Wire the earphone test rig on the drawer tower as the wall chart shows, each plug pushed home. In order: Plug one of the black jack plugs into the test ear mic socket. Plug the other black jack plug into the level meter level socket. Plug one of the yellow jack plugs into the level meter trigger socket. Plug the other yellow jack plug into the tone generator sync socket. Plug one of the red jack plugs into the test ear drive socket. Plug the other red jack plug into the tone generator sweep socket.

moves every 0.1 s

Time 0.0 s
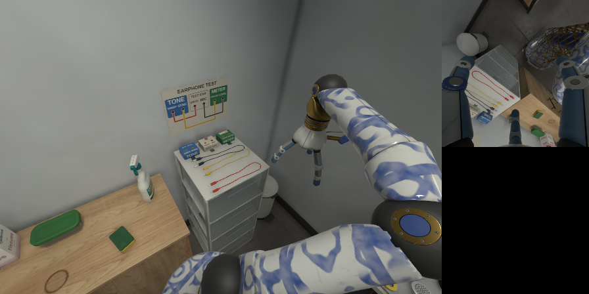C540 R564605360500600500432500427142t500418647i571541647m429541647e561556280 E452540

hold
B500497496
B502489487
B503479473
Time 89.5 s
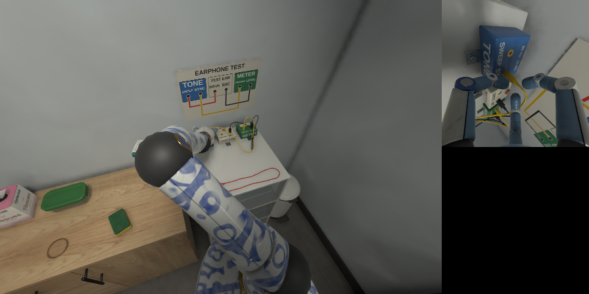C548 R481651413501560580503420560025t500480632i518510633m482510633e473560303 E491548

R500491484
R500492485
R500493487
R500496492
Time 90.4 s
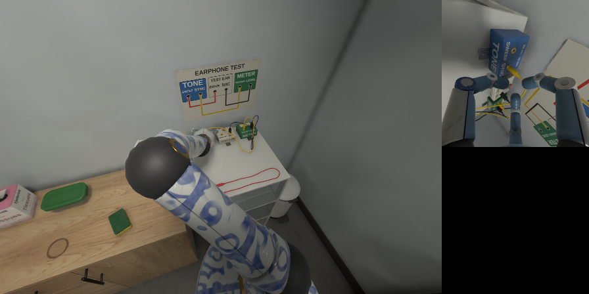C548 R481648407501560580503420560025t500480632i518510633m482510633e474556295 E491548

R501490488495502506500
R503488485491505511500
R504488483489506514500
R504490483488507514500
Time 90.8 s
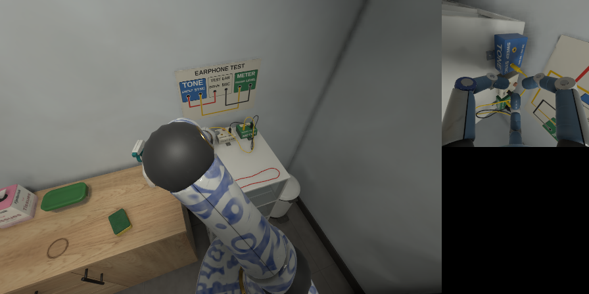C548 R481644401498566575514426566025t500480632i518510633m482510633e486546294 E491548

R506492483488507514500
R508494483487508514500
R509495482487508514500
R509497482487508513500
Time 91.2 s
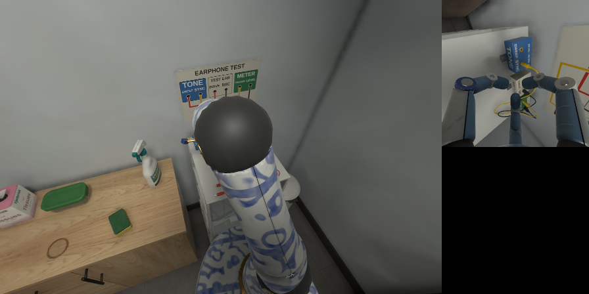C548 R484641393490578561537446575025t500480632i518510633m482510633e504537295 E491548

R510499481486509512500
R511501480485509511500
R512503479485509511500
R513505479486510511500
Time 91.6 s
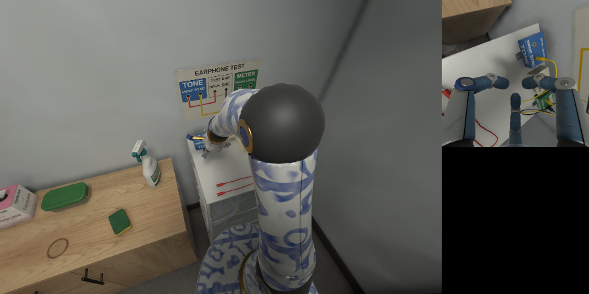C548 R488641385484586549553466578025t500480632i518510633m482510633e516534295 E491548

R513507478486510510500
R512508477485510509500
R512509477484510508500
R513511477484510508500
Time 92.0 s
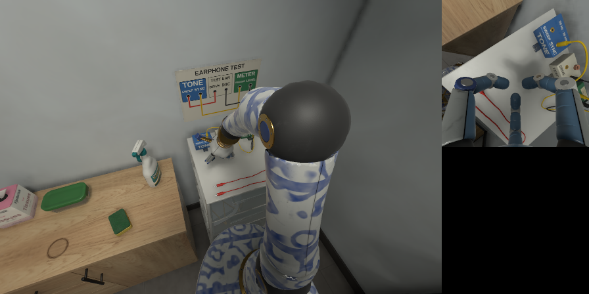C548 R494645374477592531569493572025t500480632i518510633m482510633e521533295 E491548

R513512477484511507500
R512512477484511506500
R510513478484511506500
R509515480484511505500
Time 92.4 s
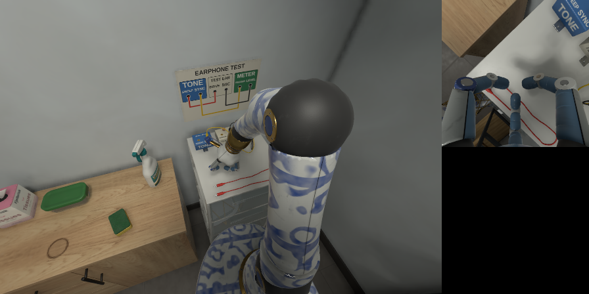C547 R498650364471595514579515559025t500480632i518510633m482510633e523534298 E491548

R508515482484511504500
R506514485484511504500
R503514488485510503500
R501512493486508502500
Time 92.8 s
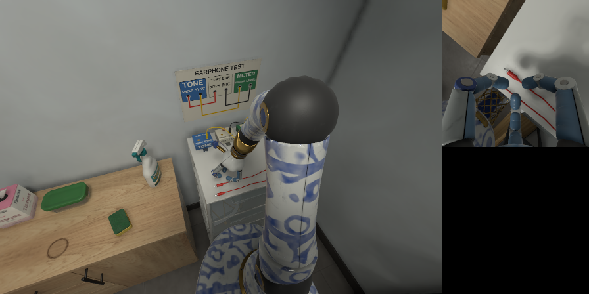C548 R501656356467594497586532541025t500480632i518510633m482510633e523536304 E491548

R499508496489506501500
R499505498493504501500
R499503499497502500500
R500501500499501500500
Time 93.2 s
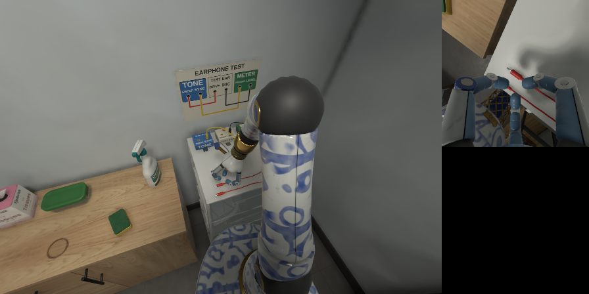C548 R500659355465593489588537531025t500480632i518510633m482510633e522539309 E491548

hold
hold
R500500500
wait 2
R500505500
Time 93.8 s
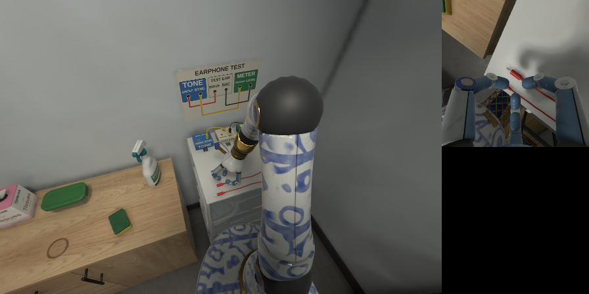C548 R500659355465593489588537531025t500480632i518510633m482510633e522539309 E491548

R499510500
R499514499
R499516499
R500516500
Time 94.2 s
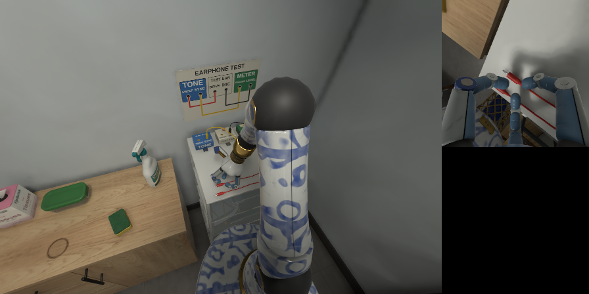C548 R500666355465593489588537531025t500480632i518510633m482510633e521541313 E491548

R500514500
R500512500
R500509500
hold
